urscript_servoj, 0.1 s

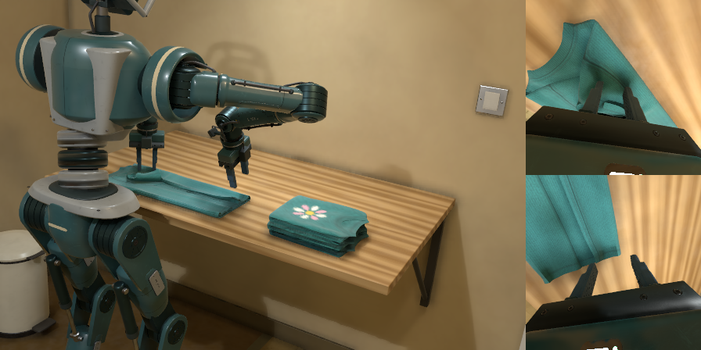R joints 84 58 -115 132 -135 69 -3, 372 -212 888, 35 -1 -94, 94 -1 35, 60. L joints 88 35 -122 111 -105 60 -62, 374 143 836, 1 1 -100, 60 -80 0, 36. Torso joints 443. Base. Camera -1128 -1087 1544, 83 44 -35, 49 -87 7
servoj([1.4661, 1.0064, -2.0068, 2.3038, -2.3602, 1.1979, -0.0478]) # right
rq_move(117) # right
servoj([1.5388, 0.6069, -2.1320, 1.9431, -1.8401, 1.0547, -1.0793]) # left
rq_move(171) # left
set_torso([0.443])
set_base([0.000, 0.000, 0.0000])

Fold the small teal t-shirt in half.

servoj([1.5264, 0.6034, -2.1360, 1.9393, -1.8574, 1.0455, -1.0742]) # left
set_base([0.000, 0.000, 0.0001])
